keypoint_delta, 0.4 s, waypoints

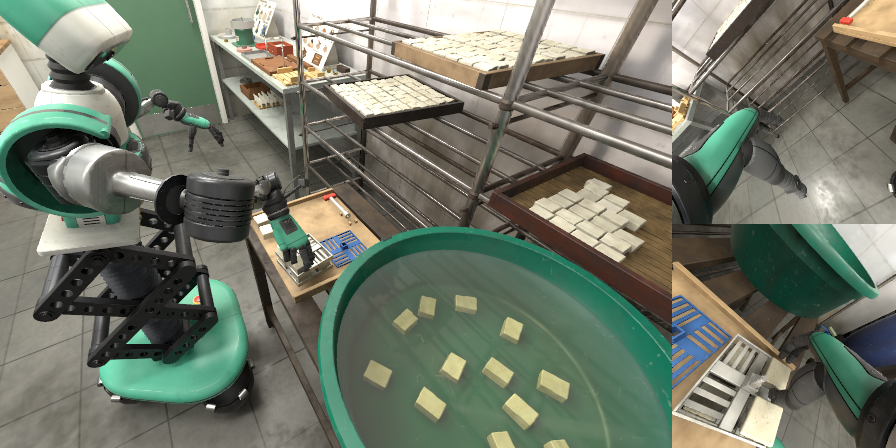R -98 637 586, 0 100 0, 63 0 -78, 49, tips 15 15 124, 23 78 125, 6 79 126, -10 41 65, -22 40 59. L -509 577 1129, 0 100 0, -91 0 -42, 96, tips 15 12 123, 21 -106 124, 4 -106 125, -13 -107 122, -28 -104 102. Base. Camera 1390, 0 66 75, 100 0 0

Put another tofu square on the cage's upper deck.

R453478523484500489517500512t500499500i500501500m500500500r500499500l500500500 L500500500 B500500500
